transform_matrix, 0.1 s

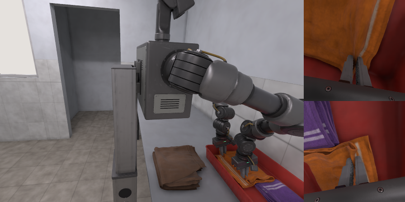R 505 -142 52, 25 -1 -97, -97 4 -25, 6. L 511 38 53, 26 -1 -97, -97 4 -26, 8. Base. Camera -117 -645 638, 19 93 -30, 98 -19 4
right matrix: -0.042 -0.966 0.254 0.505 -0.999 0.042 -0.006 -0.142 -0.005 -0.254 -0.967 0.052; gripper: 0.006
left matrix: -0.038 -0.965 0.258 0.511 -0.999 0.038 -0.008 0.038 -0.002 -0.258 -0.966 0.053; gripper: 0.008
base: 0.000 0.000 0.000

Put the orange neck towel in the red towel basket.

right matrix: -0.042 -0.958 0.284 0.504 -0.999 0.041 -0.009 -0.142 -0.002 -0.284 -0.959 0.058; gripper: 0.007
left matrix: -0.039 -0.957 0.287 0.511 -0.999 0.037 -0.011 0.038 0.000 -0.287 -0.958 0.058; gripper: 0.006
